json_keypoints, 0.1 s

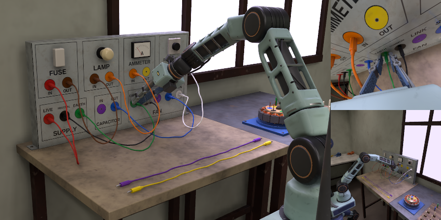R 780 -58 111, 71 26 -65, 1 -93 -37, 24. Base. Camera -421 831 504, 74 -62 -28, -64 -77 2
{"arm": {"points": [694.5, -89.6, 188.4, 780.0, -37.7, 118.6, 780.5, -78.4, 102.6]}, "base": [0.0, 0.0, 0.000]}

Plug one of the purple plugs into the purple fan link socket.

{"arm": {"points": [693.7, -90.1, 189.4, 779.2, -38.2, 119.6, 779.6, -78.9, 103.6]}, "base": [0.2, 0.0, 0.000]}
